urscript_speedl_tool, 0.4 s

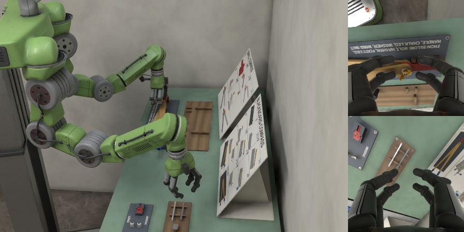R 0 912 1084, 11 99 9, 88 -14 46, 29, tips 18 -23 147, 18 22 147, -18 22 147, -18 -23 147. L -107 991 1827, 1 100 0, 22 0 97, 40, tips 18 28 130, 18 -28 130, -18 -28 130, -18 28 130. Base. Camera 1035, -2 51 86, 100 4 0

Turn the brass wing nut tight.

speedl(in_tool([0.000, 0.000, 0.000, 0.00, 0.00, 0.00]), a=5) # right
rq_move(197) # right
set_thumb([0.000, 0.000, 0.000]) # right
set_index([0.000, 0.000, 0.000]) # right
set_middle([0.000, 0.000, 0.000]) # right
set_ring([0.000, 0.000, 0.000]) # right
speedl(in_tool([-0.015, -0.034, 0.001, 0.00, 0.00, -2.10]), a=5) # left
rq_move(173) # left
set_thumb([0.000, 0.000, 0.000]) # left
set_index([0.000, 0.000, 0.000]) # left
set_middle([0.000, 0.000, 0.000]) # left
set_ring([0.000, 0.000, 0.000]) # left
set_base([0.000, 0.000, 0.000])
